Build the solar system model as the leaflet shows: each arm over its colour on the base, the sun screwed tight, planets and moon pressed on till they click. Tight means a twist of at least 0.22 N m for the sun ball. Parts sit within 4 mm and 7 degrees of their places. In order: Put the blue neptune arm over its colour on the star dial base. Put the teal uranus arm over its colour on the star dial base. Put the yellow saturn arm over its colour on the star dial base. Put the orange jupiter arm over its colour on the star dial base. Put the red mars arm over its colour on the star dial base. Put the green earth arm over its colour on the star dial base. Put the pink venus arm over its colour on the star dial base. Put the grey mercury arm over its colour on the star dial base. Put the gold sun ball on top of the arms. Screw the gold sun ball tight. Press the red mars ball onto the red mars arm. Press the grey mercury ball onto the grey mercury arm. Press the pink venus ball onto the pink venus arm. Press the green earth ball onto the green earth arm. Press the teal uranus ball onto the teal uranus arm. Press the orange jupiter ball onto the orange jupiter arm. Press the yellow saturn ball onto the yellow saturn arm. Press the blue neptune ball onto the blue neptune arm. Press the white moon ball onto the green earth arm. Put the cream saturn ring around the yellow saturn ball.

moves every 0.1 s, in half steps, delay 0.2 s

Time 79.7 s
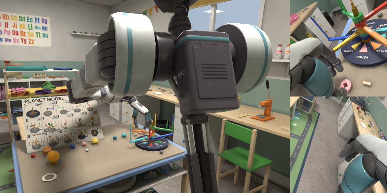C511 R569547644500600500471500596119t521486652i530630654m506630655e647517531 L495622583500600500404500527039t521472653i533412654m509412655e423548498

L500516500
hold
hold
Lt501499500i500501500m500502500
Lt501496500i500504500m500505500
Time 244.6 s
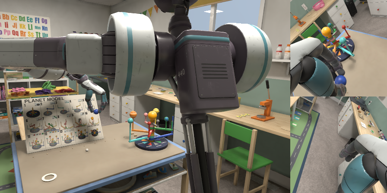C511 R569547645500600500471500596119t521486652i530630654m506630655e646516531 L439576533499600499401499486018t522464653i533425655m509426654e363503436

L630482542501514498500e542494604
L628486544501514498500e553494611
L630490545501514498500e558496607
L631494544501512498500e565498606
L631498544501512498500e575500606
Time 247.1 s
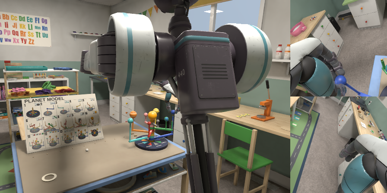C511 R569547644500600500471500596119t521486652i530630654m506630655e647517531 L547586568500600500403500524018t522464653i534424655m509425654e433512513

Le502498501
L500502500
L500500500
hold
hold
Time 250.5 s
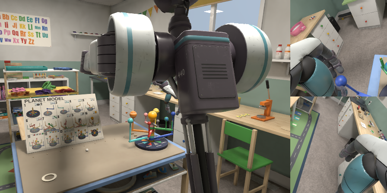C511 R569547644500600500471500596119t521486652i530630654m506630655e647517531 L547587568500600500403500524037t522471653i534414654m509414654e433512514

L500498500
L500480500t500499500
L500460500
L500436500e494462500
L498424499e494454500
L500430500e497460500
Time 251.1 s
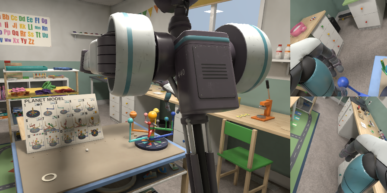C511 R569547645500600500471500596119t521486652i530630654m506630655e647517531 L547580568500600500403500524035t521470653i534414654m509414654e432508514

L501452498e500476500
L500476500e500488500
hold
hold
hold
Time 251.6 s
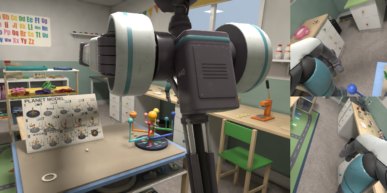C511 R569547644500600500471500596119t521486652i530630654m506630655e646517531 L547568568500600500403500524035t521470653i534414654m509414654e432502513

hold
Lt500505501i499494502m499505497
Lt500518502i496479503m498520483
Lt500529502i494467501m498528463
Lt500537498i491469498m500524451
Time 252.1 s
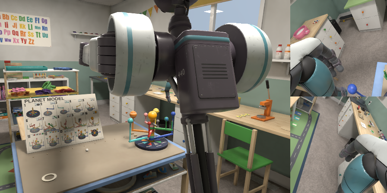C511 R569547644500600500471500596119t521486652i530630654m506630655e646517531 L547568568500600500403500524046t521480655i532400657m508428644e432502513

Lt500527497i493477496m501510462
Lt500516497i493488497m501501478
Lm501501490
Lt500502499i498499499m500502494
L497500497t500498501i499502501
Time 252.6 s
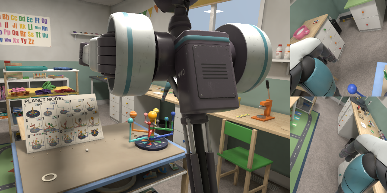C511 R569547644500600500471500596119t521486652i530630654m506630655e647517531 L547568568500600500403500524084t521513652i522372653m508445595e432502513

L479502490500506500500t500495501i500504501
L456504481500514500500t500491501i500506501
L425506468498522499500t500489501i500509501e446510475
L400506457498528499500t500489500i500510500e431508464
L384506451500532500500t500489500i500510500e423510458
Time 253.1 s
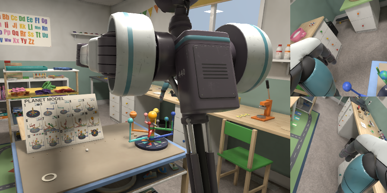C511 R570547645500600500471500596119t521486652i530630654m506630655e647517531 L536569562500600500406500535068t521502653i521382655m508446593e425504510

L381508448499534502500t500489500i500510500e424510453
L381510446497534500500t500490499i500510498e428510452
L381508448497534500500t500490494i500511492e432506450
L381512448497534503500t502489486i502510487e435504450
L381516448497534503500t503490483i503509484e439504448
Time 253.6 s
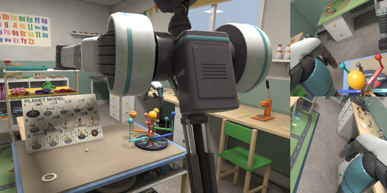C511 R569546644500600500471500596119t521486652i530630654m506630655e647516531 L505572549501600501421500561042t522485650i522400650m508446593e405506497

L381520448497534503500t502494487i503508488e440504447
L381522448499534502500t501494492i502509493e445504445
L382530447496534502500t500492497i501510498e447508445
L384530451497534503500t500490498i501506499e452504443
L385538449499534502500t500492499i501505500e454506443
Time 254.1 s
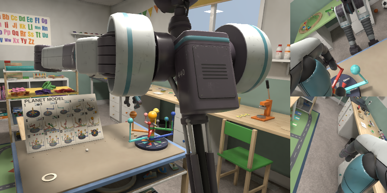C511 R569547644500600500471500596119t521486652i530630654m506630655e647517531 L477577536501600501440500580024t524474634i525413635m508446593e388508482

L387540451499534502500t500495500e456506441
L385544449497532503500t500503499i500506499m500500499e458508441
L387542451497532503500t500504500i500501500m500499500e461506441
L391548452499532502500t500501500e464508440
L396558456499530502500t500497501m500500501e469512444
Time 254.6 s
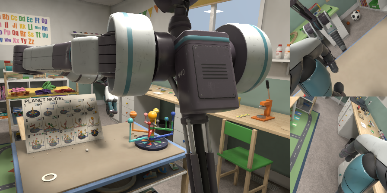C511 R569547644500600500471500596119t521486652i530630654m506630655e647517531 L445588522501600500469500595017t524470633i526420635m508446592e376510466

L409578462500526503500t500496500e478520455
L425598468500522503500t500496498i500505498m500500498e488530468
L452610480500514503500t500499500i499500500m501500500e499536489
L474612488500508503500
L488590495500504503500m500500501
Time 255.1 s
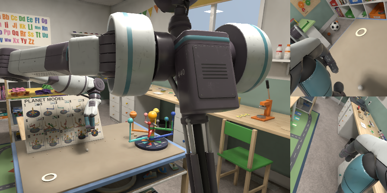C511 R569547644500600500471500596119t521486652i530630654m506630655e647517531 L426612513501600500488500599012t524465633i526420634m509446592e371516455

L496560499
L500528500i500499500
L501510498
hold
hold
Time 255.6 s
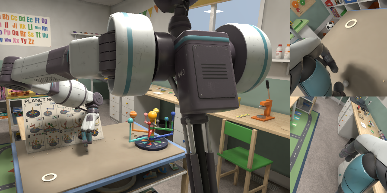C511 R569546644500600500471500596119t521486652i530630654m506630655e647517531 L425623513500600500489500599013t524466633i526418635m508446593e373523456

L499526504
L498550506e509518511
L499556502e513520516
L499542502
L500524500
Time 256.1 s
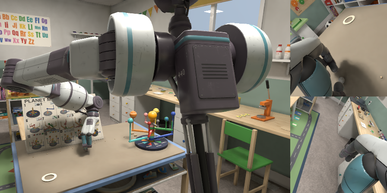C511 R569547645500600500471500596119t521486652i530630654m506630655e647517531 L424632513500600499489501599013t524466633i526418635m508446593e375526458

hold
hold
Li500500501
Lt500499500
L500502500
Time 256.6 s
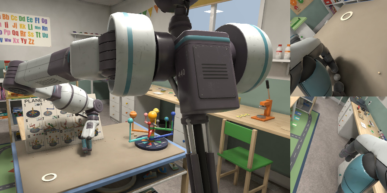C511 R569547644500600500471500596119t521486652i530630654m506630655e647517531 L424633513500600500489500599013t524466633i526418634m508446593e375527459

L501502498t500498500
Lt500495500i500504501
L500500500
Li500504501
L499502502i501504500
Lt500499500i501505500
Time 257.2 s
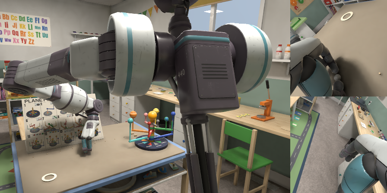C511 R569547644500600500471500596119t521486652i530630654m506630655e646517531 L424633513500600500489500599007t524461633i526422635m508446593e375527459

Lt500498500
Lt500497500i500504500
Lt500496500i500504501
Lt500501500i499500500
Lt500499499i500501499m500500497
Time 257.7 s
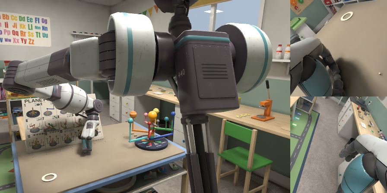C511 R569547644500600500471500596119t521486652i530630654m506630655e647517531 L424633513500600500489500599002t524459633i527426635m508446593e375527459

Li500501499m500501496
Lt500497499i500503500
Lm500500496
Lm500500496
Lm500500496
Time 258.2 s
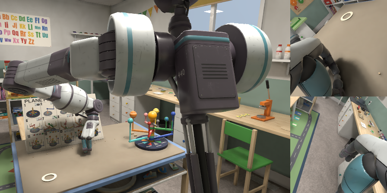C511 R569547644500600500471500596119t521486652i530630654m506630655e647517531 L424633513500600500489500599002t524459633i527427635m508446589e375527459

Lm500500497
L502498501m500499497
L500484500
L500462500t501497499i501503499
L499426502
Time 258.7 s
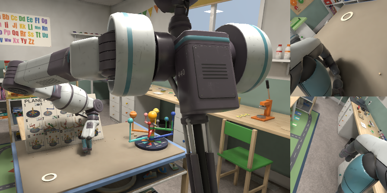C511 R569547644500600500471500596119t521486652i530630654m506630655e647517531 L424632513500600500489500599002t524459633i527427636m508445583e375527458

L502396501e483452486
L507378501e483444486
L520374501e490446494
L553390509e503460518
L585412517e521472547
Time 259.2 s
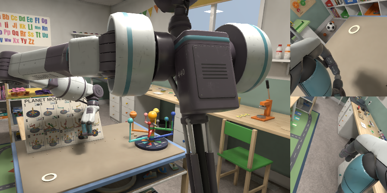C511 R569546644500600500471500596119t521486652i530630654m506630655e647516531 L427602514500600501489499599002t524459633i527427636m508445583e371515455

L611436524e537484571
L623448529e547490580
L630460524e553498582
L628460525e561496586
L628464525e566494586
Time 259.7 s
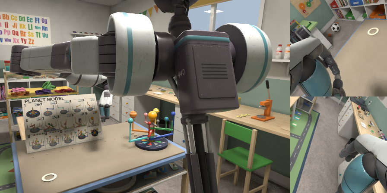C511 R569547645500600500471500596119t521486652i530630654m506630655e646516531 L454588520500600500489500599002t524459633i527427636m508445583e380510471

L630466527e573496586
L631470528e580496584
L633478526e586500581
L633482526500500500500e594502578
L634488525e599504574
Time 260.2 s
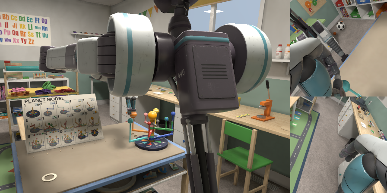C511 R569547644500600500471500596119t521486652i530630654m506630655e646517531 L488580527500600500489500599002t524459633i527427636m508445583e400509493

L635494526e603506570
L634498528e609508564
L634500528e612508556
L633506526e615510551
L624528524e610522541
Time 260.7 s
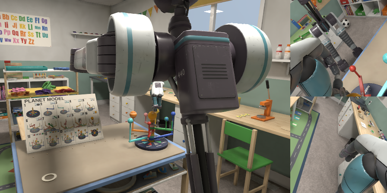C511 R569546645500600500471500596119t521486652i530630654m506630655e646516531 L526578534499600499489501599002t525459633i527427636m508445583e428510511

L605548521e597532531
L569556514e565532516
L532552506e532528506
L509530502
L500510500
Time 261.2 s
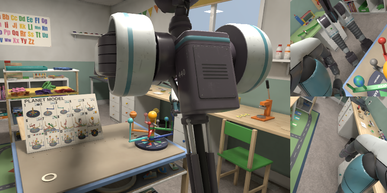C511 R570547645500600500471500596119t521486652i530630654m506630655e647517531 L545588538499600499489501599002t524459633i527427636m508445583e450517519

hold
L500502500
hold
hold
L493510502
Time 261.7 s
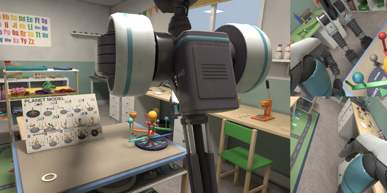C511 R569547644500600500471500596119t521486652i530630654m506630655e647517531 L545589538500600500489500599002t525459633i527427636m508445583e449517518

L488518505
L488520505
L495516503
L499514502
L500512500
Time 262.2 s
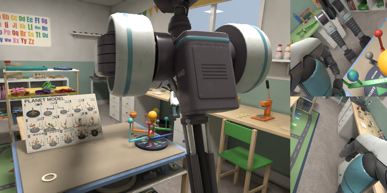C511 R569547644500600500471500596119t521486652i530630654m506630655e647517531 L543593539500600500489500599002t525459633i527427635m508445583e448520518

hold
hold
hold
Lt500495499i500506497
L500502500t501491497i501509495
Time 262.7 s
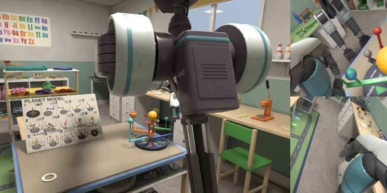C511 R569547644500600500471500596119t521486652i530630654m506630655e647517531 L543594539500600500489500599002t525458633i527427635m508445583e449520518

L500506500t501489496i502511494m500500498
L500514500t501489495m500499497
L502518501
L500520500m500499498
L500520500
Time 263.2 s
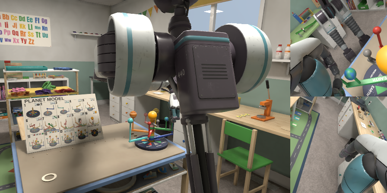C511 R569546644500600500471500596119t521486652i530630654m506630655e647517531 L543596539500600500489500599001t524458632i528429633m509444580e449521518

L502516501e503502500
L502508501e502496501
L502500501
L500496500
L499490502
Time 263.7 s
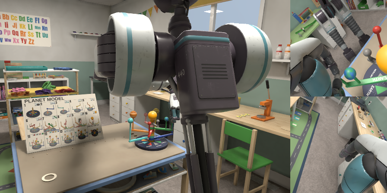C511 R569547644500600500471500596119t521486652i530630654m506630655e646517531 L543595539500600500489500599001t524458632i528429633m509444579e449520518

L500492500
hold
Lm500500499
hold
Lt501492496i501508496
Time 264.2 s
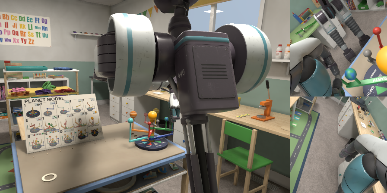C511 R569547645500600500471500596119t521486652i530630654m506630655e647517531 L543595539500600500489500599000t524457633i527429635m509444579e449520518

Lt500497499i500503499m500500501
Lt500501500i500499500m500500501
hold
Lt500501499i500499499
L500500500t500501500i500499500
Lt500503500i500497500
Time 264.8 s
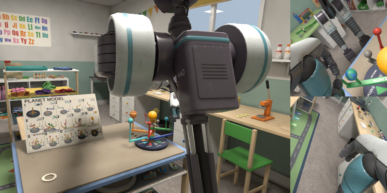C511 R569547644500600500471500596119t521486652i530630654m506630655e647517531 L543594539500600500489500599003t523459633i527427635m509444579e449520518

Lt500506500i499493500m500501504
Lt500505500m500500507
Lm500500507
L500496500t501500500m500500507
L500478497i500499501m500501506
L496454489t501501500i500498501m500501505
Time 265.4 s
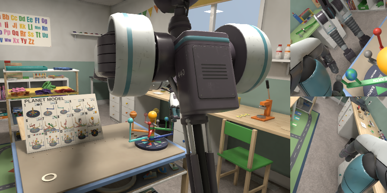C511 R569547644500600500471500596119t521486652i530630654m506630655e647517531 L543594539500600500489500599011t523464633i526420635m509444586e449520518

L487436457t500505500i499494500m500501503e464464493
L473432424500496500500t500509500i499492500e439460485
L447444405500492500500t500511500i499490500m500500501e408468472
L421468401498488499500t498511505i498489505e389486458
L402492411497484500500t498509508i498493506e375498443
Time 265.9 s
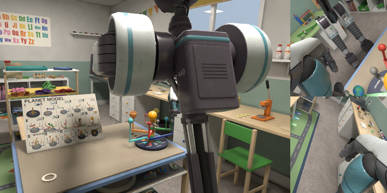C511 R570547644500600500471500596119t521486652i530630654m506630655e646516531 L538579526500600501486499599022t524472633i525412635m509446592e436512515

L390508422497480500500t497506507i498495506e373504431
L386520427496480499500t498502504i499497505e372512419
L385524428496480499500t498501502i499498503e374512408
L385524428497480500500e379510399
L387524429497478500500t501501501e385506388
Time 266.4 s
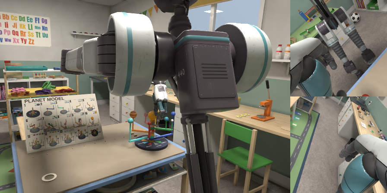C511 R569547645500600500471500596119t521486652i530630654m506630655e647517531 L513580507500600501472499596036t521481641i523403644m508446593e403512496

L387524429497480500500e391506378
L387524429497480500500t502501500e399502369
L387524429499480502500t501500500e407500360
L388524431499480502500e416498352
L388522431499480502500e428494344
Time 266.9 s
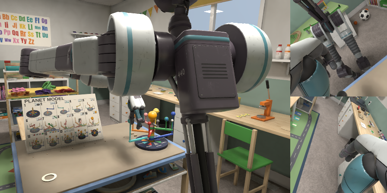C511 R569547644500600500471500596119t521486652i530630654m506630655e647517531 L483586488501600501454500589037t522482642i522402644m508446593e375513462

L389524429497480500500e439492337
L388524431497480500500e450490331
L388524431499480502500e464486330
L388522431499480502500e478482331
L390524432499480502500e490478336
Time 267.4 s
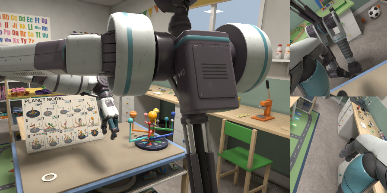C511 R569547644500600500471500596119t521486652i530630654m506630655e647517531 L451593468501600500437500578037t523481643i522402644m508446593e360511418

L387528435499482502500
L388534441499482502500
L388548452499484502500
L390564466499486502500
L398576484500490503500
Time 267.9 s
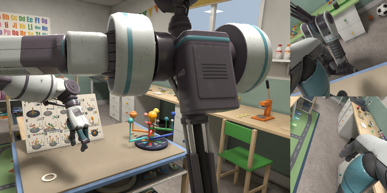C511 R569546644500600500471500596119t521486652i530630654m506630655e647517531 L422602451501600500425501566037t523481643i522402644m508446593e361506380

L410582497500494503500
L435570505
L460550510
L481526507
hold
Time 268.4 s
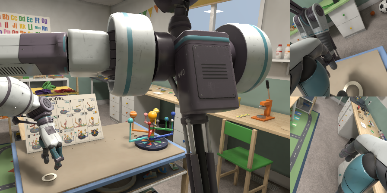C511 R569547645500600500471500596119t521486652i530630654m506630655e647517531 L401619449501600500422501562037t523481643i522402644m508446593e361507379

hold
hold
L500518506
L501536508
L502546507
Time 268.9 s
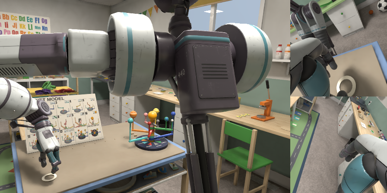C511 R569546644500600500471500596119t521486652i530630654m506630655e646517531 L401622450500600500422500563037t523481643i522402644m508446593e361508380

L499544504t501499497i501501497
L500538503t502495492i502505492
L500526500t502495492i502504492
L501516498t501495494i501504494
Lt500496498i501504498
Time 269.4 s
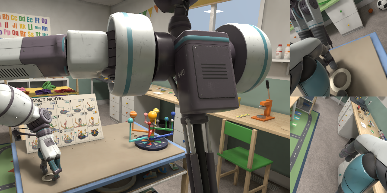C511 R569547644500600500471500596119t521486652i530630654m506630655e646517531 L401632451500600500422500563031t524477636i524407637m508446593e360511386

Lt499500503i500502501
Lt499499503i500504501m500500496
hold
Lm500500496
L500504500t500498500m500500496
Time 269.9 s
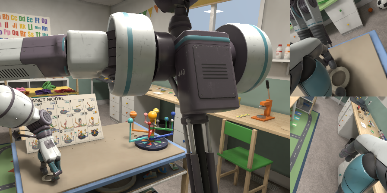C511 R569547644500600500471500596119t521486652i530630654m506630655e646517531 L401632450500600500422500562030t524476636i524408637m509446590e360511386

L500490500
L502472501m500500496
L511442509t500497499i500502498m500500496
L524420518500498500500m500500496
L553420540500496500500
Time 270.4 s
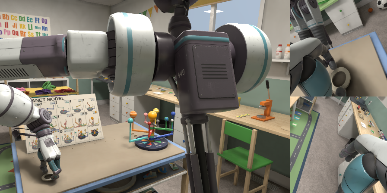C511 R569547645500600500471500596119t521486652i530630654m506630655e647517531 L401626451500600500422500563029t524476636i524408637m509445584e360509384

L580432563498494499500m500499498e492500549
L597444578498492499500e490502576
L600450583500492500500
L604454581498492499500
L604452578498492499500
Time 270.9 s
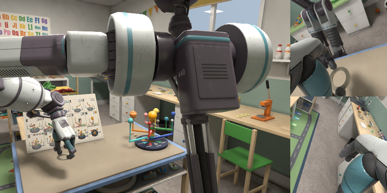C511 R569547645500600500471500596119t521486652i530630654m506630655e647517531 L421609467499600500418499558030t524476636i524408636m509444581e359509396

L604450578501490498500
L604452581501490498500e510502608
L604452581501492498500e516496616
L604452581501492498500e524494620
L604452581501492498500
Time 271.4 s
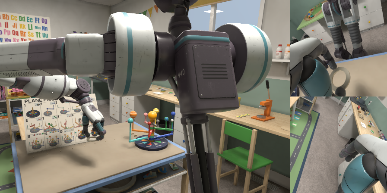C511 R569546644500600500471500596119t521486652i530630654m506630655e646516531 L446597486499600500414500552030t524476636i524408636m509444581e361510424

L604452581501490498500
L604450581501490498500e542492614
L604452581501492498500e547486614
L604452581501492498500e554484612
L604452581501490498500e559484606
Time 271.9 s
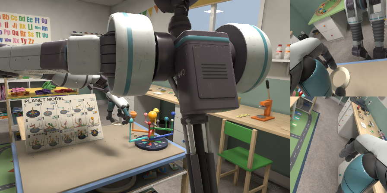C511 R569546644500600500471500596119t521486652i530630654m506630655e646517531 L473585507499600499411500545030t524476636i524408636m509444581e371509455

L604452581501490498500e565482603
L604452581501492498500e570480599
L604454581501492498500e577480595
L602456587503492500500e581480590
L596468597503492500500e585486586
